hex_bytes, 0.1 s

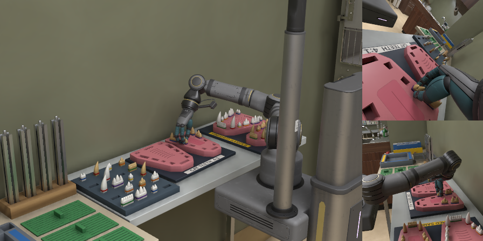R 12 755 1850, 0 100 -2, -58 -2 -81, 10, tips 13 27 105, 18 49 106, 3 50 105. Base. Camera 1605, 0 34 94, 100 0 0

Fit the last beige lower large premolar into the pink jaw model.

8007FA7F8800800800D767FE7F380280080080080080E801800800800
